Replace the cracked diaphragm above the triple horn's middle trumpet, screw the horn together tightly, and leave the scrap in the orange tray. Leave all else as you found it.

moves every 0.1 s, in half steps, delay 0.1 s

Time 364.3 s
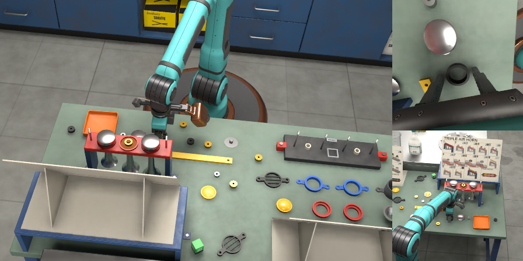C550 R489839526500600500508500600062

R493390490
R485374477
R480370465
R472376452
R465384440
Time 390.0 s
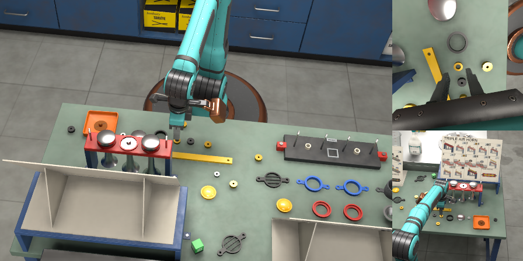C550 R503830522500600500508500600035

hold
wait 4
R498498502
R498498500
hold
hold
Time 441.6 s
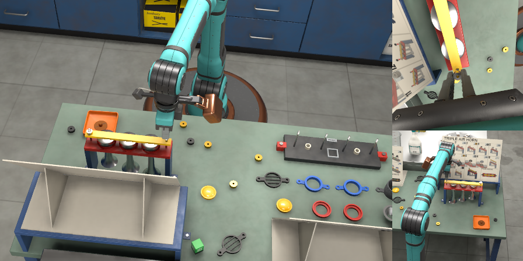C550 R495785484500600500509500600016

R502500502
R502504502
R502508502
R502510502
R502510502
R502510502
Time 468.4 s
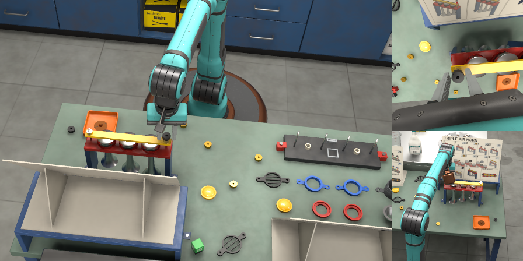C550 R495789484500600500400500496033

R502496502500408500500
R502496502500370500500
R500498502500358500500
R500498502500356500500
R500498502500356500500
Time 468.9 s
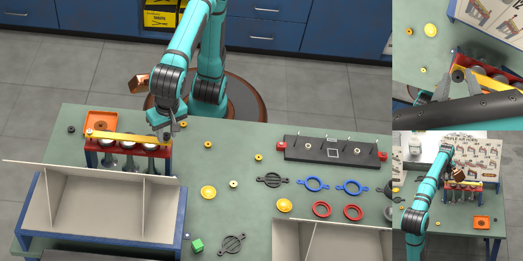C550 R495789484500600500420500440033

R502498502500356500500
R502498502498356500500
R502496502498356500500
R502496502498358500500
R502496502498358500500
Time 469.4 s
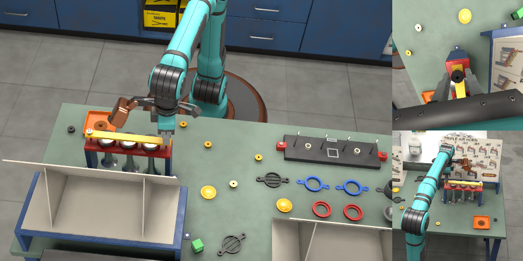C550 R495789484500600501512501401033

R502498502500356500500
R500498502500356500500
R500498502500356500500
R500498502498358500500
R502498504498356498500
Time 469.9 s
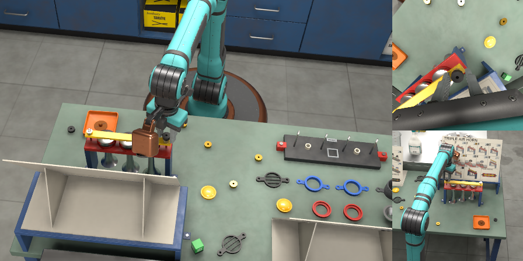C550 R495789484499600501592501460033

R502496504500356498500
R502496502500356500500
R502498500500358500500
R502498502500358500500
R500498502500356498500
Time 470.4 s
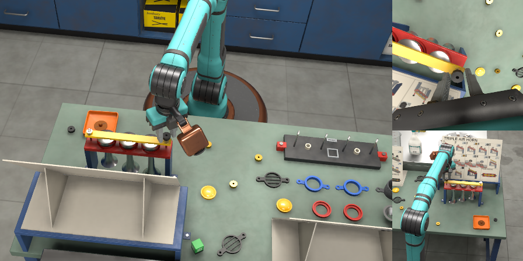C550 R495789484499600500581501558033

R500498502500356498500
R500498502500356500500
R502498502500358500500
R502496502502358500500
R502498502502358500500
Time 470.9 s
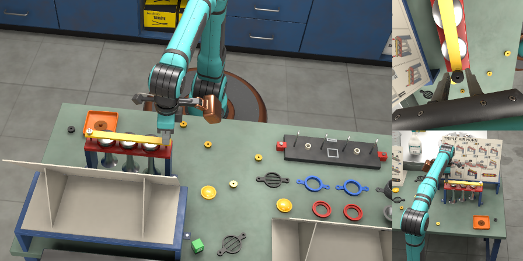C550 R495789484500600499491501600033

R500498502502360500500
R502498502500392500500
R502496502500436500482
hold
hold
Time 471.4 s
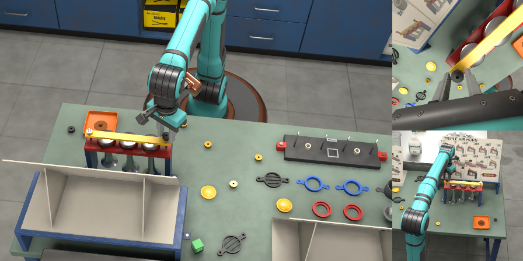C550 R495789484501600500418501557024

hold
hold
hold
R502498502500546502500
R502498502500592502500
R502498502500632502500
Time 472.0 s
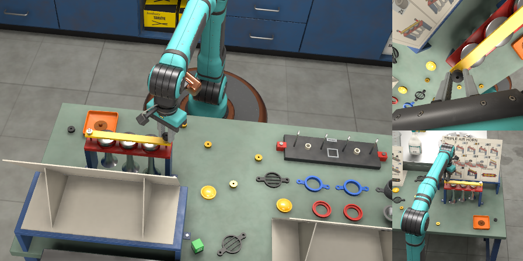C550 R495789484501600500423501564024

R502498502500642500500
R502498502500644500500
R502498502500642500500
R502498502500642500500
R502498502500642500500
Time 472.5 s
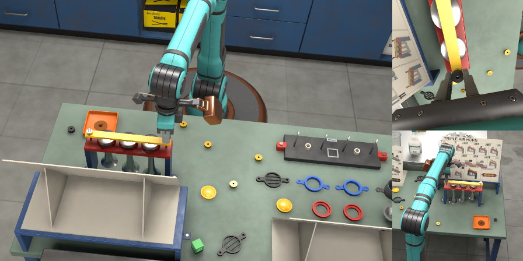C550 R495789484500600500514500599024

R502498502500644500500
R502498502500644500500
R502498502498644500500
R502498502498644500500
R502498502500644502500
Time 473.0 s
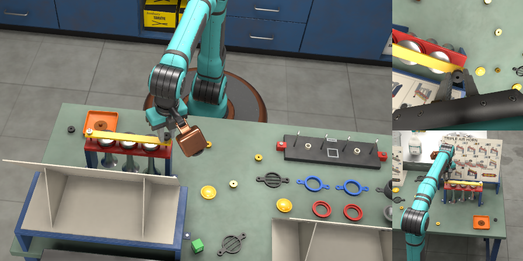C550 R495789484500600500592500539024

R502498502500644502500
R502498502500644502500
R502498502500644502500
R502498502500644502500
R502498502500642502500
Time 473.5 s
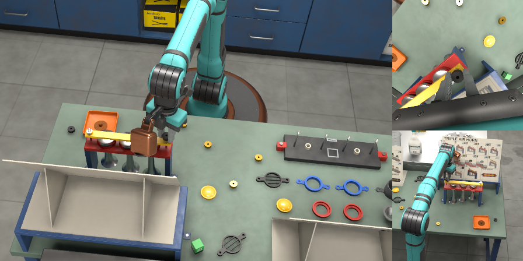C550 R495789484500600500580500440024

R502498502500642502500
R502498502500642500500
R502498502500644500500
R502498502500644500500
R502498502500644500500
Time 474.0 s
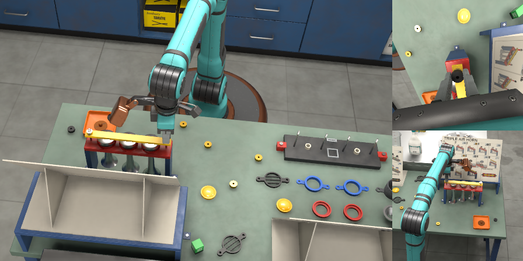C550 R495789484500600500489500401024

R502498502500644500500
R502498502500644500500
R502498502500642500500
R502498502500640500500
R502498502500608500500
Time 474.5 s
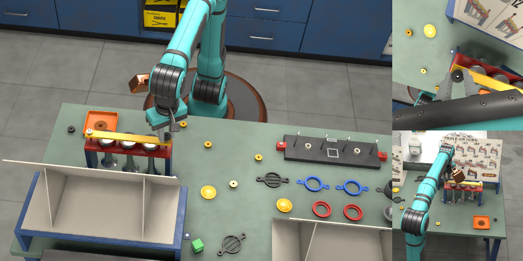C550 R495789484500600500409500459024

R502498502500564500510
R502498502500524500509
hold
hold
hold
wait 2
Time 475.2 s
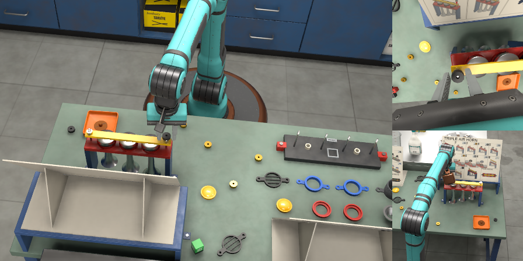C550 R495789484500600500400500496033

R502496502500454500500
R502496502500408500500
R502496502500370500500
R500498502500358500500
R500498502500356500500
R500498502500356500500
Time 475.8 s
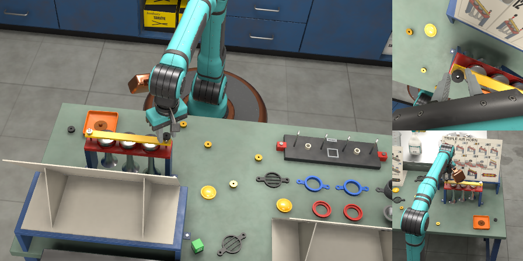C550 R495789484500600500420500440033

R502498502500356500500
R502496502498356502500
R502496502498356500500
R502496502498356500500
R502498502500358500500
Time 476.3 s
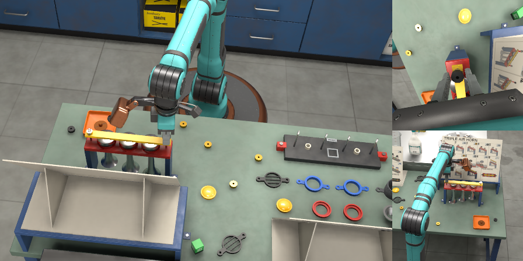C550 R495789484500600500512500401033

R502498502498358500500
R502498502498358500500
R500498502498356500500
R500498502500356500500
R500498502500356500500
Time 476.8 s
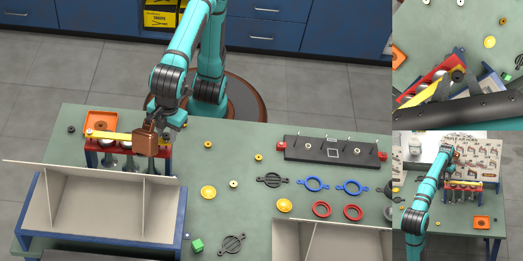C550 R495789484500600500591500459033

R502496502500356500500
R502496502500356498500
R502496502500356498500
R500498502500358498500
R500498502500358500500
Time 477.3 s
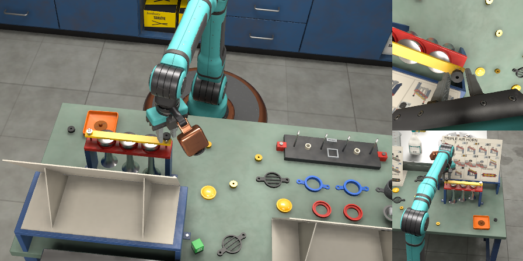C550 R495789484500600500581500558033

R502498502500358500500
R502498502500356500500
R502498502502356500500
R500498502502356500500
R502498502502358500500
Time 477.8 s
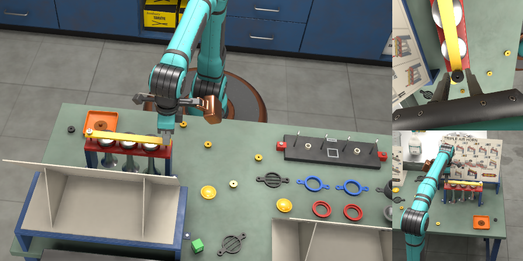C550 R495789484500600499491501600033

R502498502500360500500
R502498502500392500500
R502496502500436500482
hold
hold
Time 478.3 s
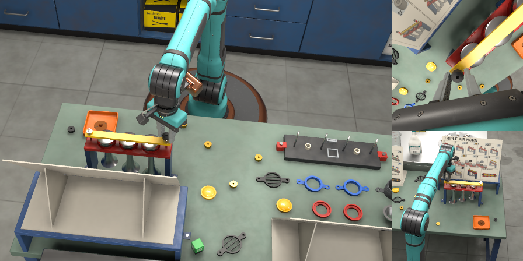C550 R495789484500600500418501557025

hold
hold
hold
R502498502500548500500
R502498502500594500500
R500498502500632500500
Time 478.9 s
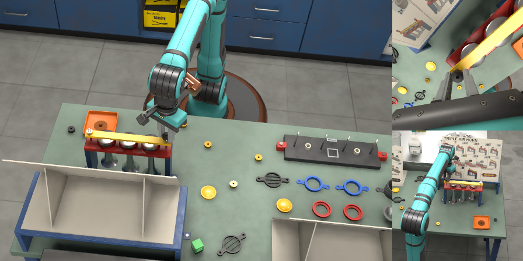C550 R495789484501600500423501564024

R500498502500640500500
R500498502500642500500
R502498502500644500500
R502498502500644500500
R502498502500644500500
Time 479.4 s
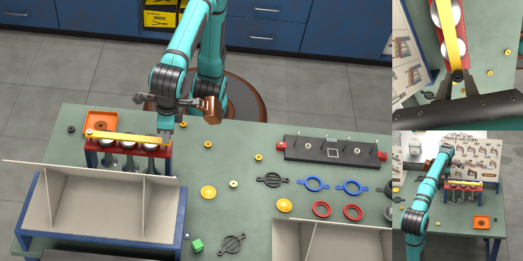C550 R495789484500600500514500599024

R502498502500642500500
R500498502500644500500
R500498502500644500500
R502498502500644500500
R502498502500642500500
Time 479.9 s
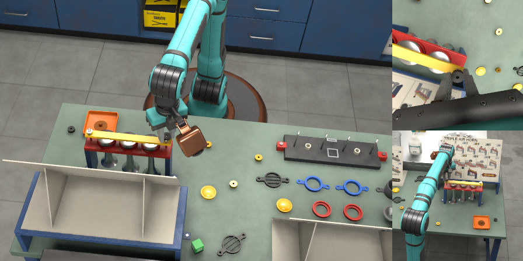C550 R495789484500600500592500538024

R502498502500642500500
R502498502500644500500
R502498504500644500500
R502498504500644500500
R502498502500644500500
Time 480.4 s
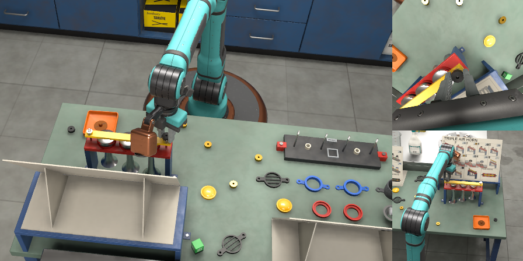C550 R495789484500600500580500440024

R502498502500640500500
R502498502500624500500
R502498502500600500500
R502498502500562502500
R502498502500530502513
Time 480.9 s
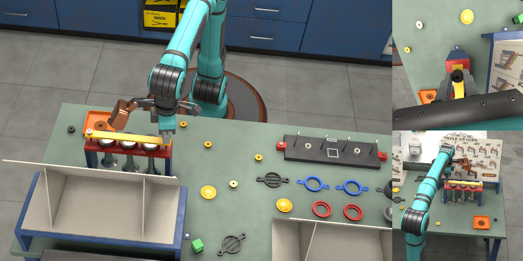C550 R495789484500600500503500400024

hold
R502498502500502500500
hold
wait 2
R502480502500498500500
R498462504500494500500
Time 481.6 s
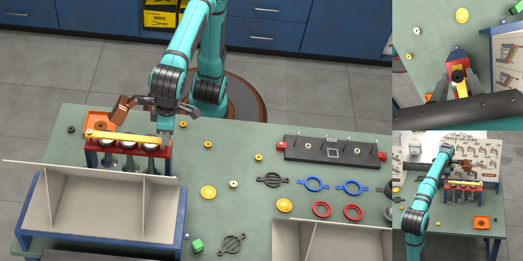C550 R495789484500600500494500400037

R479450515500480500500
R452452529500460500500
R421464546500434500500
R401474557500410500500
R393488562500394500500
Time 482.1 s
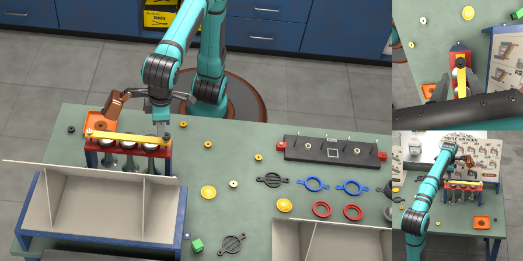C550 R489782487500600500513500401037

R393496562500384500500
R399502559500382500500
R403506555500380502500
R407510553498380502500
R409514553498378502500
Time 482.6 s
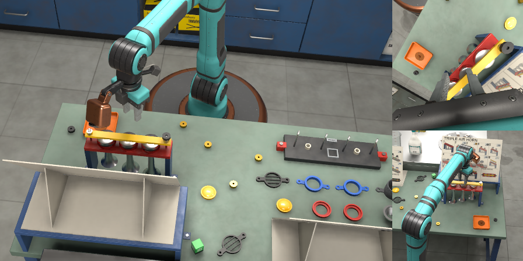C550 R467781499500600500581500441037

R409518553500376500500
R409524553500374500500
R409530553500374500500
R409534553500376500500
R409540553500376502500
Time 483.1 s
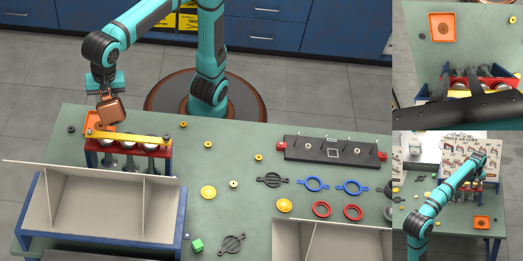C550 R447786510500600499597500526037

R407548553500376502500
R407560555502380502500
R407570555502386500500
R411582551502404500500
R417594548500426500500
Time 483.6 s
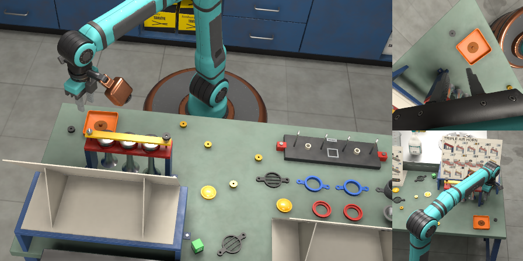C550 R428797520500600499542500591037

R430604542500454502500
R440614537
R456616528
R471614518
R485596511
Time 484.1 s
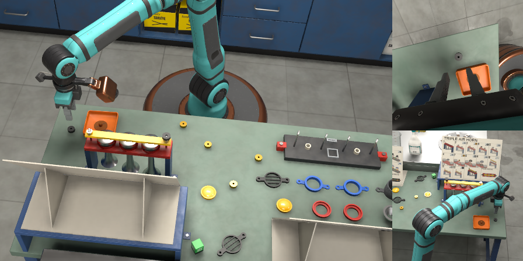C550 R413819528500600499508501600037

R494574508
R498542504
R500518502500500500500
hold
R502498502
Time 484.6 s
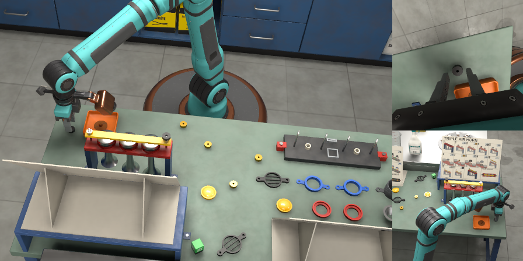C550 R410834530500600500508500600037

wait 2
R502508502
R502520502
R502530502
R502530500
R502522500
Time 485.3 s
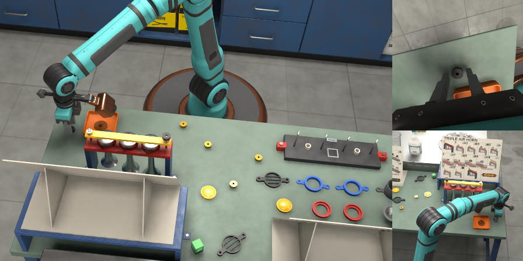C550 R410837530500600500508500600037

R502514500
R502506502
hold
hold
R502496502500500500477
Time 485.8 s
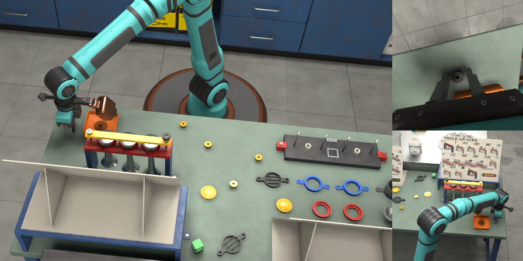C550 R410840530500600500508500600037

hold
hold
hold
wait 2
R502476502
R502450500
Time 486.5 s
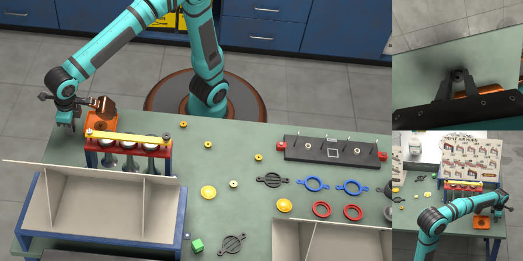C550 R410840530500600500508500600024

R504412496
R508386492
R513370485
R517364479
R522368467
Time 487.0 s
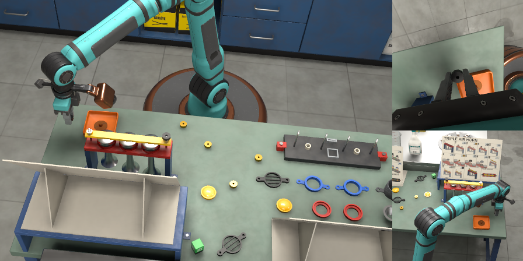C550 R412821528500600500508500600024

R528372457
R537378446
R545386436
R552398425
R559410415
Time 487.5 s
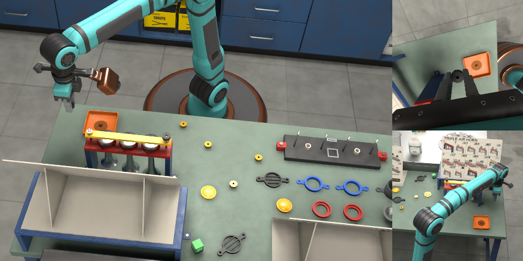C550 R418796518500600500508500600024

R565426405
R569442400
R570464398
R565482403
R552500425
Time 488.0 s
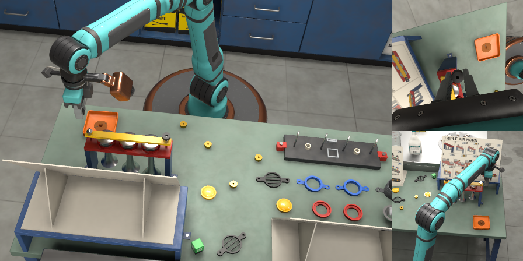C550 R431783498500600500508500600024

R537512448
R521512475
R511508491
hold
hold
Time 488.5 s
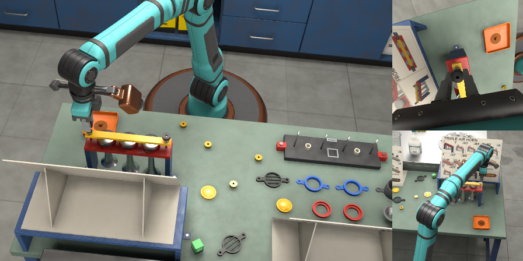C550 R437785489500600500508500600024

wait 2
R502498502
R502502502
R502504502
R502508502
R502508502
R502508502
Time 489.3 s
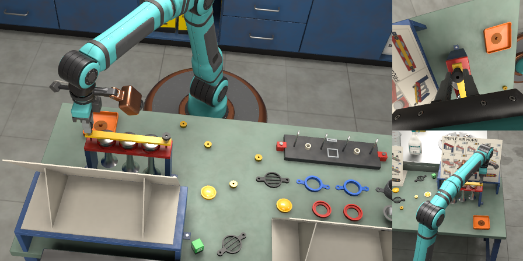C550 R437786489500600500508500600024

R502508502
R502508502
hold
hold
hold
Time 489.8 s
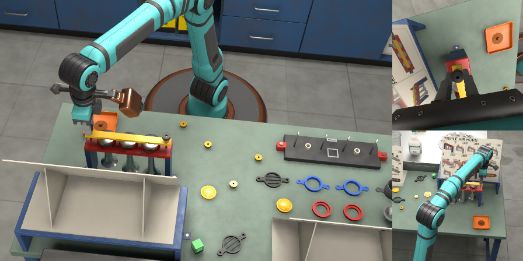C550 R437788489500600500508500600024

R502498502500546500500
R502498502500592500500
R502498502500632500500
R502498502500642502500
R502498502500644502500
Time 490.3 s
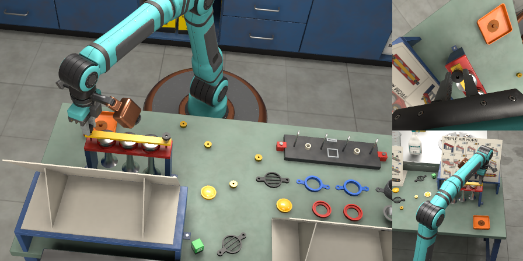C550 R437788489500600500546500589024

R502498502500644500500
R502498502500644500500
R502498502500642502500
R502498502500642502500
R502498502500642500500
